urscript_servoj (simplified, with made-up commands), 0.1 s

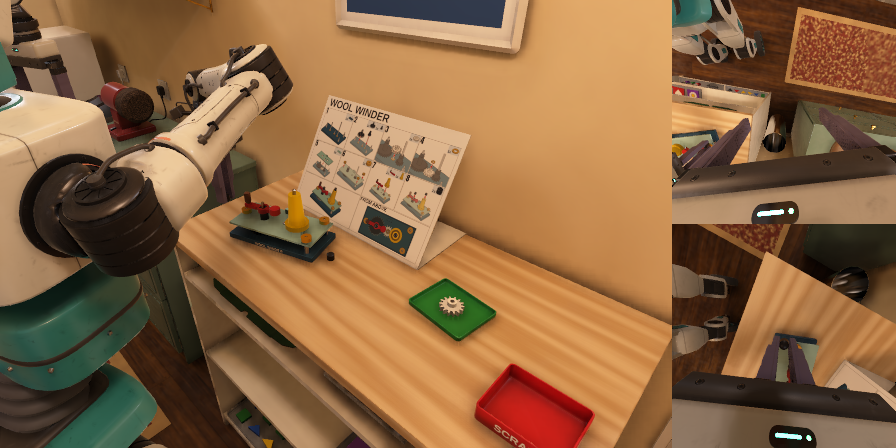R joints 103 -3 -113 66 -67 76 -26, 498 43 947, -1 -1 -100, 100 -2 -1, 17. L joints -12 118 30 110 121 -94 32, 362 369 1133, 0 0 -100, 0 100 0, 128. Torso joints 387. Base. Camera -193 -625 1454, 74 40 -54, 46 -89 -3
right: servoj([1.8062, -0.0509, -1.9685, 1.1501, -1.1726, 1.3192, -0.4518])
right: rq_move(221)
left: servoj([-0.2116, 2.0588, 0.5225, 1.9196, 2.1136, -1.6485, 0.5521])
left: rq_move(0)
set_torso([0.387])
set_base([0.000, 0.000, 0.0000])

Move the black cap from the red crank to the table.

right: servoj([1.7286, -0.1000, -2.0154, 1.1269, -1.2159, 1.2371, -0.4200])
right: rq_move(255)
left: servoj([-0.2120, 2.0573, 0.5218, 1.9207, 2.1127, -1.6472, 0.5523])
set_base([0.000, 0.000, -0.0001])
